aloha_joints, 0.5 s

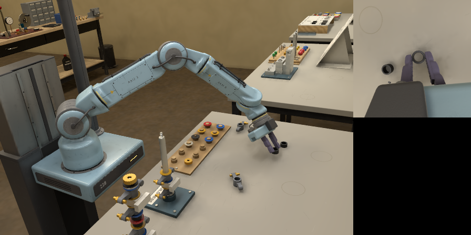R joints -44 60 -13 74 -53 39 84, 681 336 38, 60 -23 -77, -36 -93 0, 25. Torso joints 541. Base. Camera 911 -698 666, -47 77 -43, 87 49 -9
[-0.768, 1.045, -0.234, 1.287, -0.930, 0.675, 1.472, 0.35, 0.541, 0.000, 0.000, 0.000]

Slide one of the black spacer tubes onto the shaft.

[-0.793, 0.843, -0.294, 1.512, -0.936, 0.787, 1.565, 0.22, 0.541, 0.000, 0.000, 0.000]
